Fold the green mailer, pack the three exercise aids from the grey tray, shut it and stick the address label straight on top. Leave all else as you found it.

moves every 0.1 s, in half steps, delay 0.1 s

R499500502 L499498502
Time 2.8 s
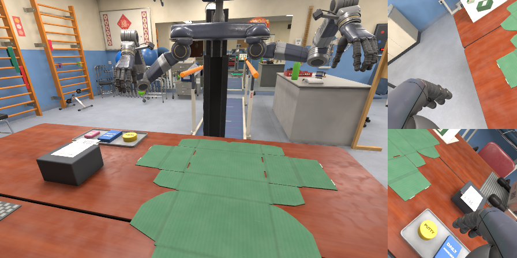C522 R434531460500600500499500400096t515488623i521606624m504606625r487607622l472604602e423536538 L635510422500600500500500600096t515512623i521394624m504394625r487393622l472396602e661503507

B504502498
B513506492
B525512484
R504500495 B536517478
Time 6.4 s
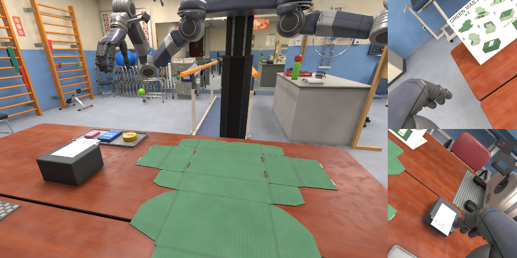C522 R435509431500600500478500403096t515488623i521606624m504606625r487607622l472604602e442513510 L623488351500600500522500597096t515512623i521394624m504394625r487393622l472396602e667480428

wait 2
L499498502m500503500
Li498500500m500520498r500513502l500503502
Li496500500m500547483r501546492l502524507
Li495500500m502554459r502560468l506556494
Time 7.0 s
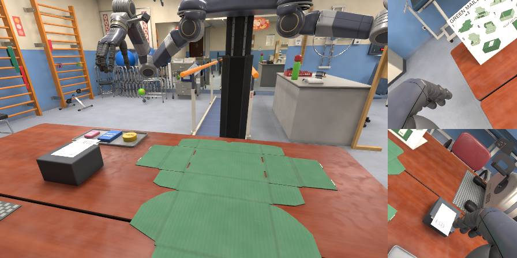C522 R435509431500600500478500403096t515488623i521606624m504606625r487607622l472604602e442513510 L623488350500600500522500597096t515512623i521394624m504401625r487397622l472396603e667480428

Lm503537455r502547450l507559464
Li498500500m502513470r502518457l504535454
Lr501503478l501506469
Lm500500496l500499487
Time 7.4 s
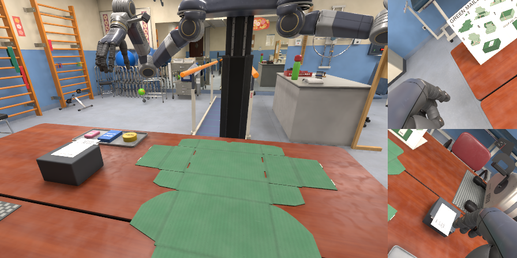C522 R435509431500600500478500403096t515488623i521606624m504606625r487607622l472604602e442513510 L623488350500600500522500597071t515512623i516396624m506456578r490460575l479462573e667480428

Lr500500498
Rm500497500 Lr500500498l500500498
Ri498500500m500480498r500487501l500497502 Ll500500499
Ri496500500m501453483r500460494l502476507
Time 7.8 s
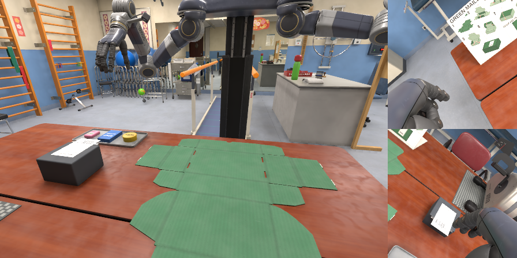C522 R435509431500600500478500403096t515488623i521606624m504606625r487607622l472604602e442513510 L623488350500600500522500597072t515512623i515394624m506456574r490460567l478461560e667480428

Ri495500500m502445459r502440468l506444494
Rm502463455r503452451l507441464
Ri498500500m501487469r502478456l504465454
Rr501496477l501494469
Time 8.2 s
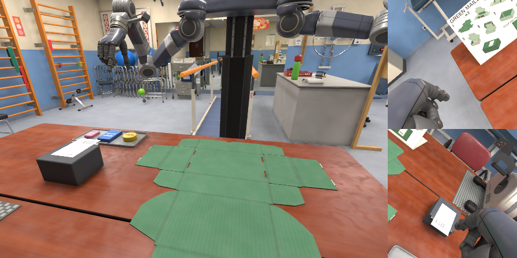C522 R435509431500600500478500403072t515488623i516604624m506546587r489544590l478546594e442513510 L623488350500600500522500597072t515512623i515394624m506456574r490460566l478461560e667480428

Rl500501487
Rt500501500i500498500r500500497 Lt500498500i500501500
R506508496500492500500t500510501i500490501 L495510507500508500500t500490502i500509502
R515518488498482499500t500514501i500487501 L490528511499518502500t500487501i500512501
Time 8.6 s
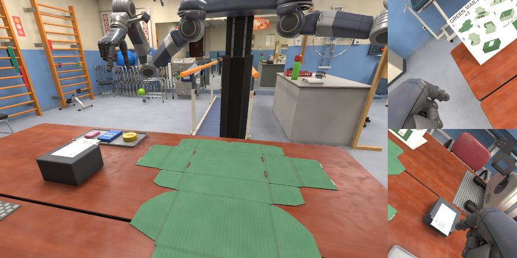C522 R435509431500600500478500403071t515488623i515604624m506544574r490540567l478539561e442513510 L623488350500600500522500597071t515512623i515395624m506456574r490460566l478461560e667480428

R522528480498474499500t500513499i500485494 L485544514499526502500t500487499i500515496
R524536475498466499500t500512493i500486487 L481554517497532501500t500489493i500512491
R527538473496464499500t500513485i500488484 L479558518497536503500t500488486i501513483
R527540473496464499500t501510485i500497492 L479558518499538504500t501490485i500505492e496548518
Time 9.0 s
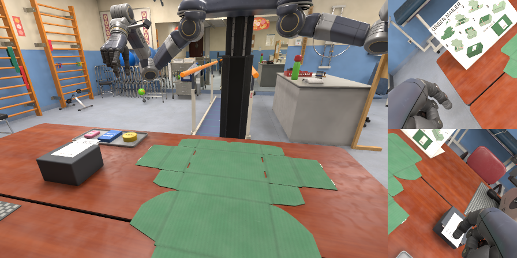C522 R439515427501600499497499400043t515506622i515584618m506544574r490540566l479539560e444517508 L620497353499600500540501592045t515495622i515414621m506456574r490460566l478461560e667489431

R527540473496464499500t500504491i500498495 L479558518499536504500t500496491i500503492e494542517
R527538471497464497500t499502498i500498499l500501499 L481558519497536503500t499498498i499500500
R527538471496464499500t499499500i500499499 L479558518497536503500t499494500i500506499m500500498r500500498l501499498
R527540473496464499500t500503499i500497499r500501499 L479558518499536502500t500498500i500501500m500501500r500500499l501500500
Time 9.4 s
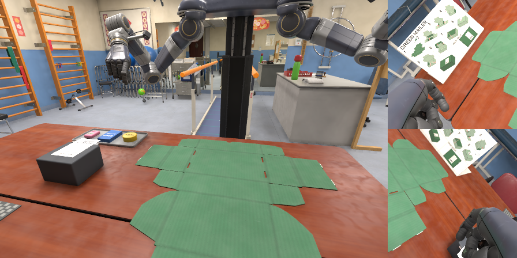C522 R445523421502600497521497402031t516515608i516578608m506544574r490540566l479539560e447521505 L615508356497600499562503579032t516486609i516421609m506456574r490460566l478461560e666499435

R527540473498462499500t501507498i501494498m501500497r500500497l501500498 L479558518499536502500t501494498i501506497m500500499r500500499l500500499
R527538473498464499500t501500499i500501500m500500499r500500499l501500500 L479558518497536501500t501491497i501509496m500500497r500500497l500500497
R527538473496464499500m500500501r500500501e496500475 L479558518497536503500t500502498i500498499m500500499r500500499l500500499e487528506
R527538473496464499500t500497500e494498475 L479558518499536504500m500500502r500500502l500500502
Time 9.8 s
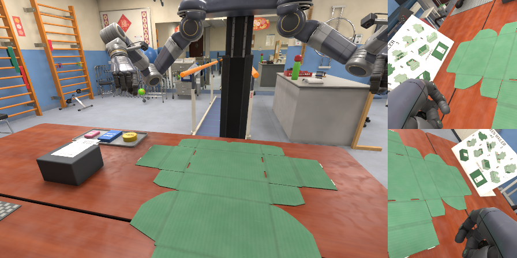C522 R451533413504600497551495414025t516519607i516574607m506544573r490540564l479539558e448523499 L610523360495600499583505555021t516478607i517428607m506456572r490460564l479461558e662508437

R527538473496464499500i500501500 L481558519499536502500r500500502l500500502
R527538471496464499500 L479558518497538501500r500500502
R527538471496464499500 L479558518497536503500l500500501
R527538473498464499500 L479558518499536504500
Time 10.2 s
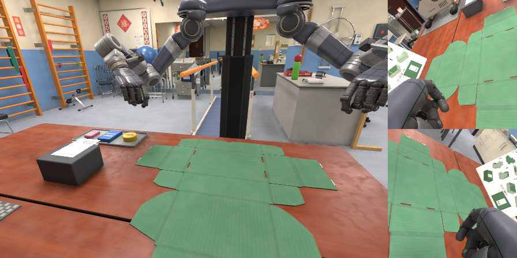C522 R457542407507600496573492432029t516516607i516578608m506544574r490540566l479539559e447523493 L605537364492600499595508529029t516483607i516423607m506456574r490460566l478461559e658513437

R527546473498464499500 L479566518499536502500
R525556473496464499500 L479576516497534501500e482514491
R520574480496474499500 L487586512497524501500
R512590491498486499500e516514485 L493594508497514501500
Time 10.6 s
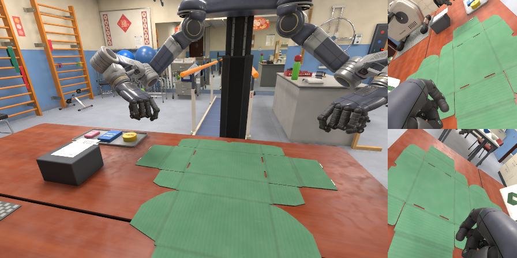C522 R463553400509600496589490456029t516516607i516578608m506544574r490540566l479539559e447522483 L600552368490600501599510502029t516483607i516423607m506456574r490460566l478461560e654518436

R505590498500494500500e517516493 L496590505
R502576501e517516495 L499576504500502500500
R501548503 L501548503
R499516502
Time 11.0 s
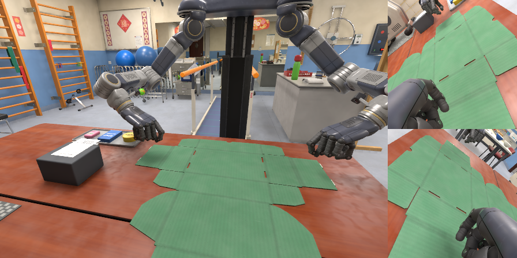C522 R465572398510599497592490462029t516516607i516578608m506544574r490540566l479539559e450526481 L599572369489599501599511496029t516483607i516423607m506456574r490460566l478461560e649523437

R499500502 L502500501
hold
hold
L499498502
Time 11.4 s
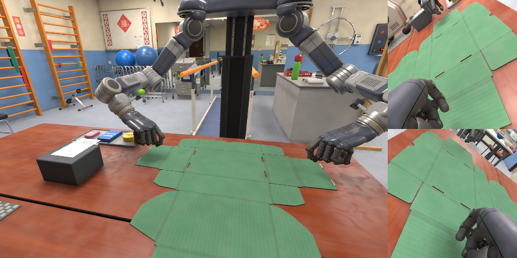C522 R465574398509599496592490462029t516516607i516578608m506544574r490540566l479539559e451526481 L599574368489599501599511496029t516483607i516423607m506456574r490460566l478461560e649524437

hold
R501496503
hold
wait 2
Le490508499
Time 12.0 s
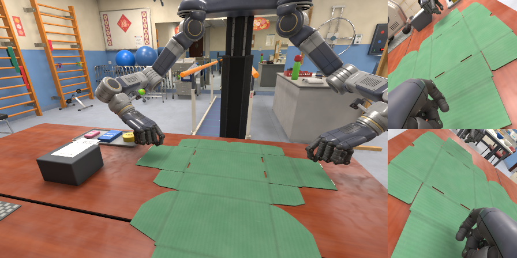C522 R465574399509599496592490462029t516516607i516578608m506544574r490540566l479539559e451526481 L599574369489599501599511496029t516483607i516423607m506456574r490460566l478461560e649524437

L500498500e474522501
Le463530504
Le461528503
Le461526501
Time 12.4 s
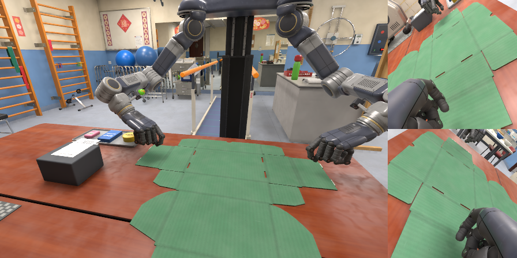C522 R465574399509599496592490462029t516516607i516578608m506544574r490540566l479539559e451526481 L599574368489599501599511496029t516483607i516423607m506456574r490460566l478461560e644528438

Le460524498
Le460520498
Le463516497
Le463516497
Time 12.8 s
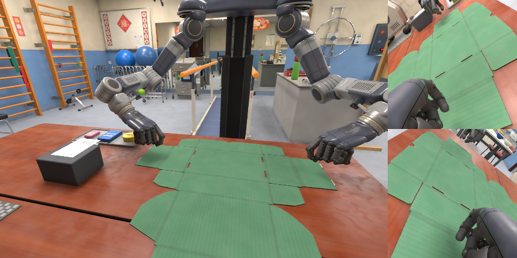C522 R465574399509599496592490462029t516516607i516578608m506544574r490540566l479539559e451526481 L599574368489599501599511496029t516483607i516423607m506456574r490460566l478461560e635534438

Le463514495
hold
Le488502498
L501498503
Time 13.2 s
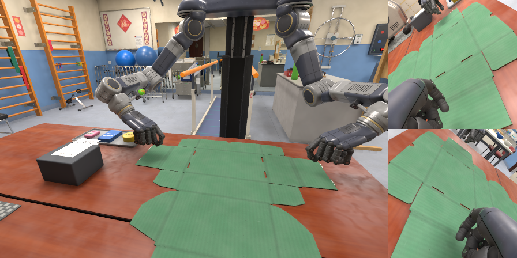C522 R465574399509599496592490462029t516516607i516578608m506544574r490540566l479539559e451526481 L599574368489599501599511496029t516483607i516423607m506456574r490460566l478461560e628536438

hold
hold
hold
Re518514492
Re533526486
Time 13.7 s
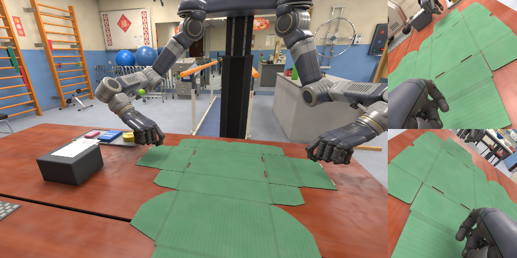C522 R465574399509599496592490462029t516516607i516578608m506544574r490540566l479539559e451526481 L599574369489599501599511496029t516483607i516423607m506456574r490460566l478461560e627537438

Re535526485
Re536522483
Re534520482
Re532518482
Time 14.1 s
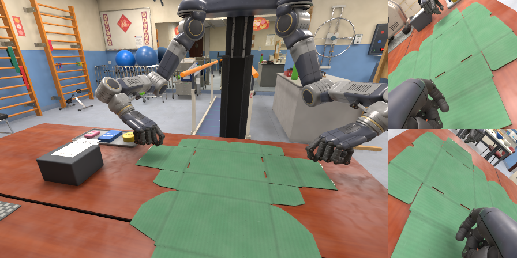C522 R465574398510599496592490462029t516516607i516578608m506544574r490540566l479539559e459532478 L599574368489599501599511496029t516483607i516423607m506456574r490460566l478461560e627537438

Re532516482
Re531512479
Re531510479
hold
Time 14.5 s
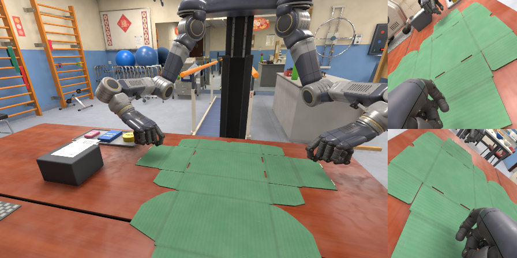C522 R465574399510599496592490462029t516516607i516578608m506544574r490540566l479539559e466536475 L599574368489599501599511496029t516483607i516423607m506456574r490460566l478461560e627537438

hold
hold
R496514499 L496516499
R495530496 L493532495
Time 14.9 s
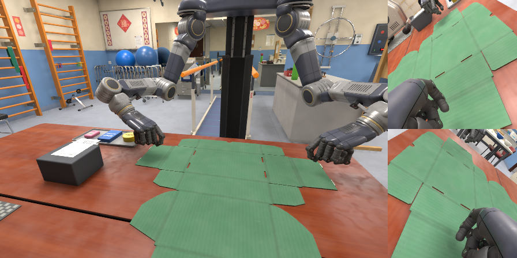C522 R465574399509599496592490462029t516516607i516578608m506544574r490540566l479539559e468537473 L599574368489599501599511496029t516483607i516423607m506456574r490460566l478461560e627536438

R498538495 L492538497
R499536497 L496534499
R499520502 L497520501
L499506502
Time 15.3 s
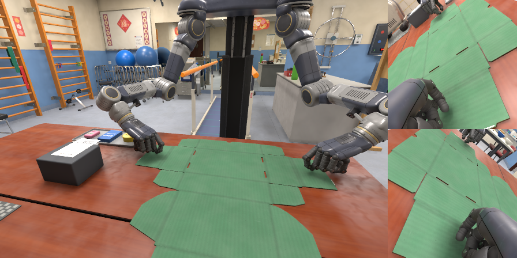C522 R464582397510599496592490462029t516516607i516578608m506544574r490540566l479539559e469536473 L598582367489599501599511496029t516483607i516423607m506456574r490460566l478461560e626537438

R499502502
Lt501501500
R502502501t500499500
R504502499 L495502502
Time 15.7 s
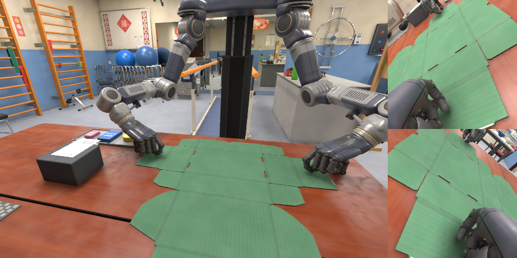C522 R464582398509600496592490462029t516517607i516578608m506544574r490540566l479539559e469536473 L598582367490599500599510496029t516483607i516423607m506456574r490460566l478461560e626537438

R510502497t500499500 L490504503
R518502498 L483504505t500501500
R522502497 L478504507
R515500499 L485502507
